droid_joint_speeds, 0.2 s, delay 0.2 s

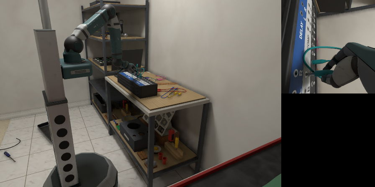R joints -13 47 129 -63 -42, 580 112 942, 63 -27 -73, 64 71 30, 0, tips 10 36 124, 16 55 125, 6 45 63. Torso joints 735. Base. Camera -190 -1230 1339, 48 80 -35, 86 -51 0

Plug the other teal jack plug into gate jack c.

[0.00, 0.01, -0.01, 0.00, 0.00, 1.00, 0.006, 0.027, -0.020, 0.006, -0.024, -0.020, 0.000, 0.000, 0.000, 0.000, 0.000, 0.000, 0.00]
